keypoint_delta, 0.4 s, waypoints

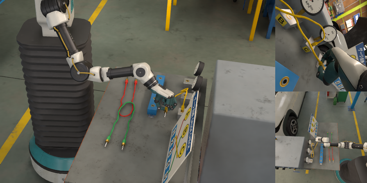R 169 1145 1368, 8 90 -42, 97 -17 -17, 3, tips 18 34 106, 19 58 107, 6 45 63, -10 43 56, -22 42 51. Base. Camera 1214, 2 60 80, 100 -3 0

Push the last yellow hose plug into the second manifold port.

R455474541540516564531514565t501518490i502484490m500499500r500500500l500500500 B500500500
